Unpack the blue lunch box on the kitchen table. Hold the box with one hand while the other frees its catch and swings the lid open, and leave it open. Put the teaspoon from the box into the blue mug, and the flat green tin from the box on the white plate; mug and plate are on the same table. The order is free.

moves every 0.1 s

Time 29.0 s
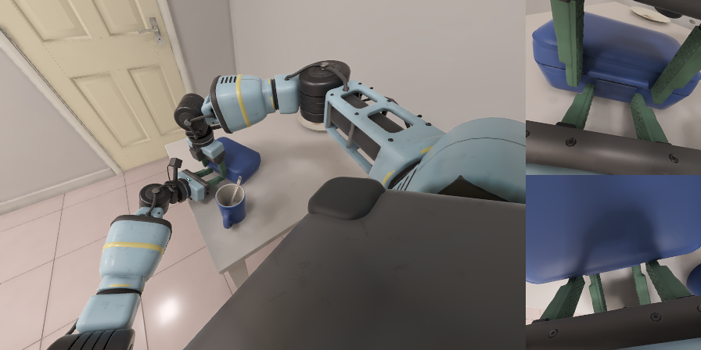C547 R460612355504600506581500442072e533542344 L462617357555533577581500441048e443591239

R500500500500500500460
R500500501500500500460
R500500501500500500490
R500500501500500500490
R500500500500500500490
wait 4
R500497501 L500503499
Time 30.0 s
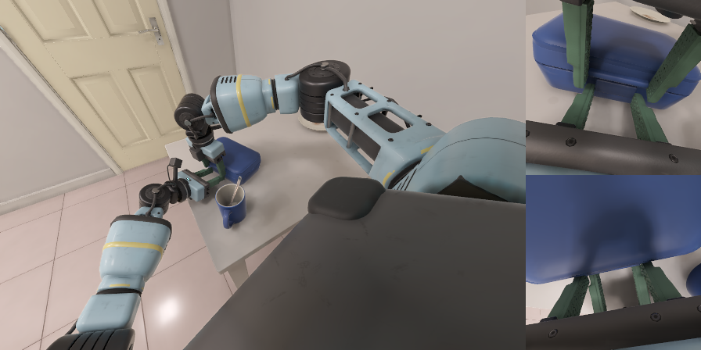C547 R460612355504600506581500442067e533542344 L462617357556533576581500441048e443591239

R501494501 L500506499
R501490502 L500508499
R500486502 L499510499
R500487501500500500500 L498511498
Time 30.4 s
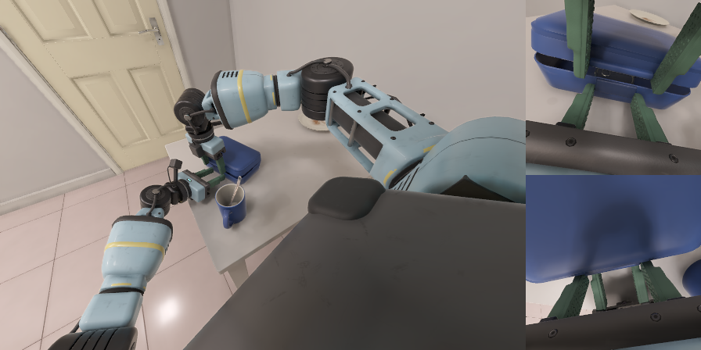C547 R460609355503600505581500442067e534541344 L462618357556531577581500441048e444591239

R500496501
hold
hold
R501494502 L499508499
R502486504e503495500 L499506499
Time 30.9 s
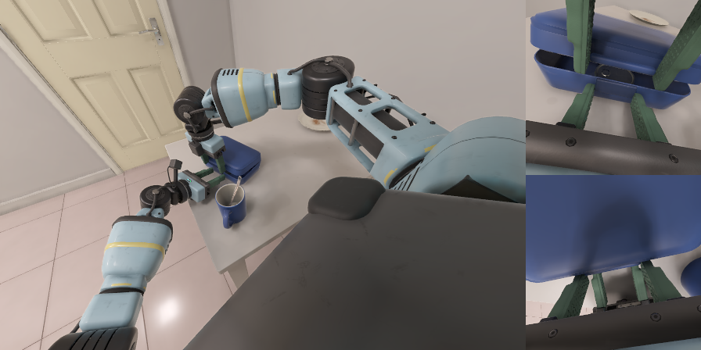C547 R460608355503600504581500441067e534540345 L462618357556530577581500441048e444591240

R503479506502500499500e503493500 L499504499e498500499
R505476509504500498500 L499502498
R508473512506500496500 L499502498
R510469516507500495500 L499501498
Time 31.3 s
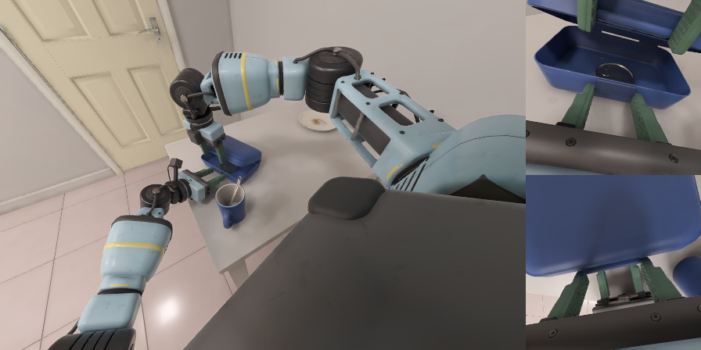C547 R462597358505600506581500442068e536536345 L462617357555532577581500442048e443591239

R514470520508500495500
R516471523508500494500e504487499
R518474527508500494500
R519479528508500495500 L499501499
